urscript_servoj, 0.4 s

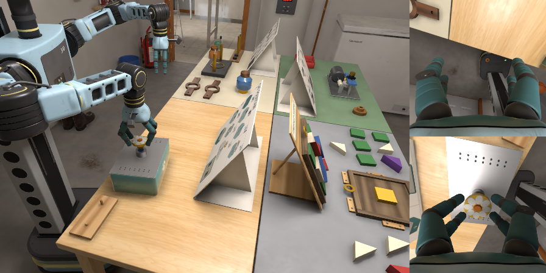R joints 113 57 -110 120 -79 83 59, 407 -198 156, 0 1 -100, -100 -2 0, 44, tips 20 -30 130, 19 30 131, -19 30 130, -19 -30 131. L joints 110 61 -96 109 -77 98 -41, 442 254 229, 0 0 -100, 0 -100 0, 112, tips 19 66 131, 19 -66 131, -19 -66 131, -19 66 131. Torso joints 620. Base. Camera 582 -921 697, 4 81 -59, 100 -3 3
servoj([1.9722, 0.9889, -1.9181, 2.0993, -1.3819, 1.4492, 1.0367]) # right
rq_move(155) # right
set_thumb([0.020, -0.030, 0.130]) # right
set_index([0.019, 0.030, 0.131]) # right
set_middle([-0.019, 0.030, 0.130]) # right
set_ring([-0.019, -0.030, 0.131]) # right
servoj([1.9228, 1.0580, -1.6677, 1.8977, -1.3396, 1.7139, -0.7221]) # left
rq_move(0) # left
set_thumb([0.019, 0.066, 0.131]) # left
set_index([0.019, -0.066, 0.131]) # left
set_middle([-0.019, -0.066, 0.131]) # left
set_ring([-0.019, 0.066, 0.131]) # left
set_torso([0.620])
set_base([0.000, 0.000, 0.0000])

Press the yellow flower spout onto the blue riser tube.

servoj([2.0757, 1.1112, -1.8474, 2.0547, -1.2875, 1.6252, 0.8968]) # right
rq_move(136) # right
set_thumb([0.019, -0.035, 0.131]) # right
set_index([0.019, 0.034, 0.132]) # right
set_middle([-0.019, 0.034, 0.131]) # right
set_ring([-0.019, -0.034, 0.132]) # right
set_base([0.000, 0.000, -0.0001])
